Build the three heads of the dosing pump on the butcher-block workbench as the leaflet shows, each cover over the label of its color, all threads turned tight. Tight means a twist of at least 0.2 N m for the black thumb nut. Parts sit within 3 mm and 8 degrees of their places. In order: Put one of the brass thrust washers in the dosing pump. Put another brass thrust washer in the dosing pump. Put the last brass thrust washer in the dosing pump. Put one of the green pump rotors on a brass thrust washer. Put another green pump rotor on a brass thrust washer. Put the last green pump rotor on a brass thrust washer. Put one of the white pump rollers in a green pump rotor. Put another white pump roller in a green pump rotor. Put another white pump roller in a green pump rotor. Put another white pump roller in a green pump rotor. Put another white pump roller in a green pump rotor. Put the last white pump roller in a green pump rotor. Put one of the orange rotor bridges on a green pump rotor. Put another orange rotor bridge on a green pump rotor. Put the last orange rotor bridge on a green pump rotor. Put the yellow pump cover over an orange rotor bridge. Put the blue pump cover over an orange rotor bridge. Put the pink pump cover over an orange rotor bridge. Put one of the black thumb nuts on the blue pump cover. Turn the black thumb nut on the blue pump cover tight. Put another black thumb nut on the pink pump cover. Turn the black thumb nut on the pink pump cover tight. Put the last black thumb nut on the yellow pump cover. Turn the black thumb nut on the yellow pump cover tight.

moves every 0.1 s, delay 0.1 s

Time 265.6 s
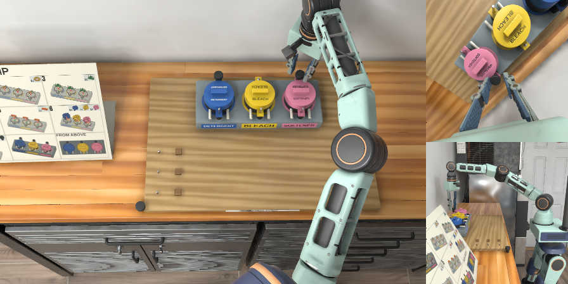C565 R565775430498600500416499554035e576716343

hold
R500500500500500500481
hold
hold
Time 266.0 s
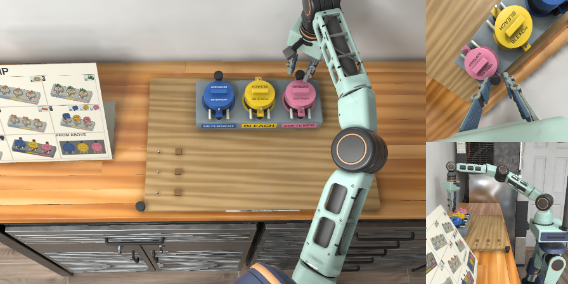C565 R565775430498600500415498552033e576716343

R497500502500504500500
R497500502500523500500e499502501
R498500502501542501500
R497500502501551501500
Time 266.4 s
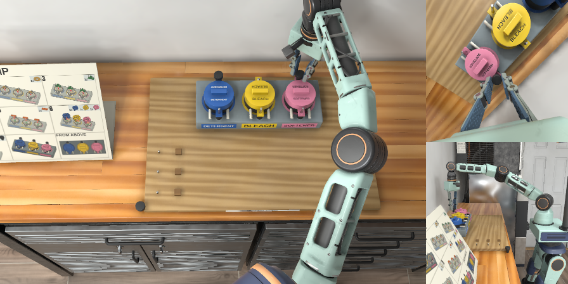C565 R566775429498600499423499564025e576716344

R497500502501553501500
R497500502501554501500
R497500502501554501500
R497500502502553500500e498496498
